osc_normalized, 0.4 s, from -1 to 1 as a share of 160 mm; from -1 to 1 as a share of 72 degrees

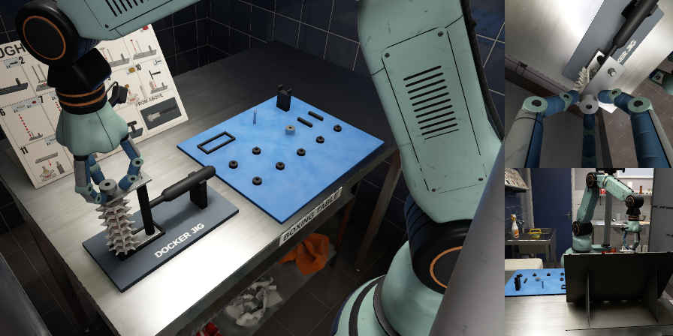R 435 221 178, 0 0 -100, -100 1 0, 32, tips 0 -24 146, 20 12 146, -21 12 146. Base. Camera -13 423 598, 47 -60 -65, -76 -64 4

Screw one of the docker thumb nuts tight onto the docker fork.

[0.000, 0.000, 0.000, 0.000, 0.001, 0.106, 0.55, 0.000, 0.000, 0.000, 0.000, 0.000, 0.000, 0.000, 0.000, 0.000, 0.000, 0.000, 0.000]
